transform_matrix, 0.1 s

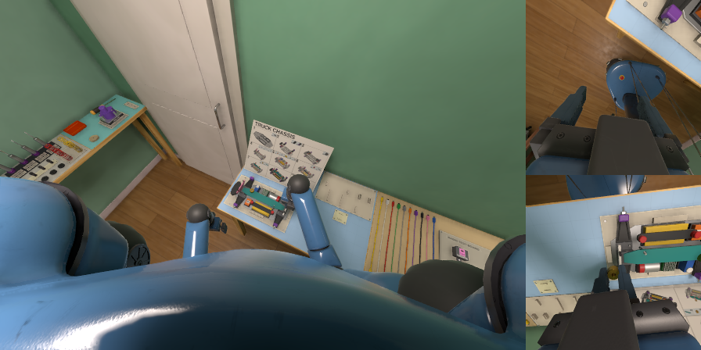R 386 -89 948, 0 -1 -100, 26 97 -1, 20. L 255 250 904, 0 0 -100, 0 -100 0, 94. Base. Camera 96 7 1727, 49 5 -87, 11 -99 0
right matrix: -0.967 0.256 -0.001 0.386 0.256 0.967 -0.006 -0.089 0.000 -0.007 -1.000 0.948; gripper: 0.020
left matrix: 1.000 0.000 0.001 0.255 0.000 -1.000 0.001 0.250 0.001 -0.001 -1.000 0.904; gripper: 0.094
base: 0.000 0.000 0.000

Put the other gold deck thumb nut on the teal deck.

right matrix: -0.997 -0.072 -0.002 0.397 -0.072 0.997 0.002 -0.048 0.002 0.002 -1.000 0.940; gripper: 0.000
left matrix: 1.000 0.000 0.001 0.255 0.000 -1.000 0.000 0.250 0.001 0.000 -1.000 0.904
